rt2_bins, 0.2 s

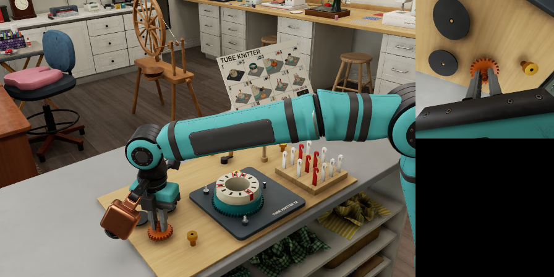R 596 490 44, -1 0 -100, -84 -55 1, 15. Camera -82 839 674, 71 -54 -46, -62 -78 -5

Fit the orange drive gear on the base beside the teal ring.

0 127 121 154 129 128 129 234
